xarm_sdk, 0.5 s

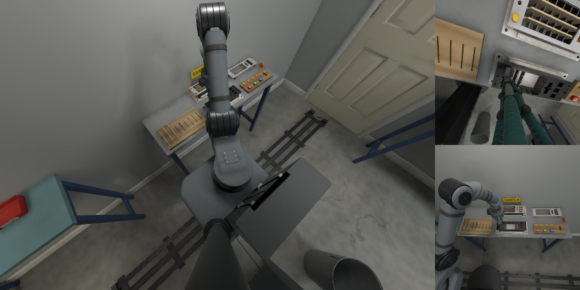R 512 -262 87, 0 1 -100, 87 -49 -1, 7. Base. Camera -13 129 799, 32 -27 -91, -64 -77 0
arm.set_servo_cartesian([511.7, -262.2, 87.2, -179.7, -0.5, 60.5])
arm.set_gripper_position(49)
base.move(0.0, 0.0, 0.0)

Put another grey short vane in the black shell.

arm.set_servo_cartesian([508.4, -325.9, 81.9, -180.0, 0.1, 60.5])
arm.set_gripper_position(3)
